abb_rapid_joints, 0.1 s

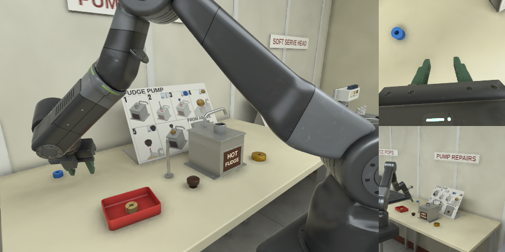R joints -44 59 71 -43 47 -81, 642 343 61, 47 -23 -85, -43 -90 1, 46. Torso joints 501. Base. Camera -54 421 373, 80 -54 -28, -56 -83 -1
MoveAbsJ [-44.0,58.8,71.0,-42.7,47.0,-81.5], vmax, fine, tool0;
g_MoveTo 45.6;
Set_torso [500.8];
Set_base [0.0,0.0,0.0];

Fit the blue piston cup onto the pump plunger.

MoveAbsJ [-41.6,62.4,64.0,-41.1,42.2,-95.5], vmax, fine, tool0;
Set_base [0.1,0.0,0.0];
